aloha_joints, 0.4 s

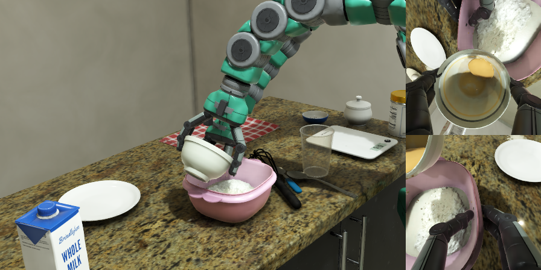R joints 4 7 8 28 40 13 -9, 638 -114 59, 36 55 -75, 83 -55 0, 0, tips 0 -7 145, 12 8 147, -12 8 146. L joints -9 5 -19 20 21 21 6, 616 -12 154, 39 14 -91, -90 28 -34, 106, tips 0 64 146, 12 -59 147, -12 -60 146. Camera 466 953 582, 15 -92 -36, -99 -14 -5
[-0.150, 0.096, -0.332, 0.342, 0.363, 0.370, 0.100, 0.84, 0.000, 0.064, 0.146, 0.012, -0.059, 0.147, -0.012, -0.060, 0.146, 0.069, 0.124, 0.136, 0.483, 0.700, 0.219, -0.152, 0.00, 0.000, -0.007, 0.145, 0.012, 0.008, 0.147, -0.012, 0.008, 0.146]

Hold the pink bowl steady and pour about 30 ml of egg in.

[-0.127, 0.123, -0.178, 0.317, 0.372, 0.419, 0.002, 0.73, 0.000, 0.052, 0.148, 0.012, -0.050, 0.148, -0.012, -0.051, 0.148, 0.069, 0.124, 0.135, 0.483, 0.700, 0.220, -0.150, 0.00, 0.000, 0.002, 0.141, 0.012, 0.000, 0.143, -0.012, 0.000, 0.142]
